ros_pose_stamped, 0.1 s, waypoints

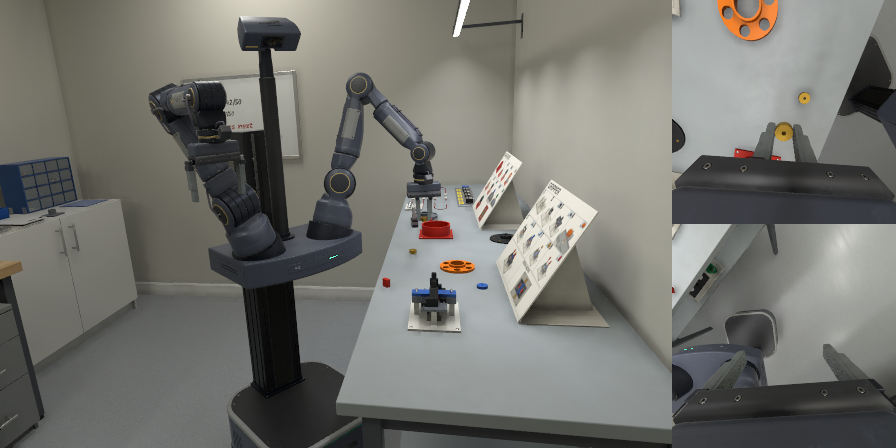R 268 -343 329, 0 0 -100, 0 -100 0, 110. L 271 395 124, 0 0 -100, -68 -73 0, 24. Base. Camera 1302 -805 511, -76 60 -25, 63 78 -6
right_pose: {position: {x: 0.2683, y: -0.3430, z: 0.3287}, orientation: {x: -1.000, y: 0.000, z: 0.001, w: 0.000}}
right_gripper: {position: 0.1100}
left_pose: {position: {x: 0.2712, y: 0.3948, z: 0.1242}, orientation: {x: -0.930, y: 0.367, z: 0.000, w: 0.001}}
left_gripper: {position: 0.0244}
base: {forward: 0.0000, left: 0.0000, turn_left: 0.000}

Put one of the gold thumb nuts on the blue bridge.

right_pose: {position: {x: 0.2685, y: -0.3429, z: 0.3288}, orientation: {x: -1.000, y: 0.000, z: 0.001, w: 0.000}}
left_pose: {position: {x: 0.2935, y: 0.3684, z: 0.1377}, orientation: {x: -0.924, y: 0.382, z: 0.000, w: -0.003}}
left_gripper: {position: 0.0000}
base: {forward: -0.0002, left: 0.0012, turn_left: -0.001}
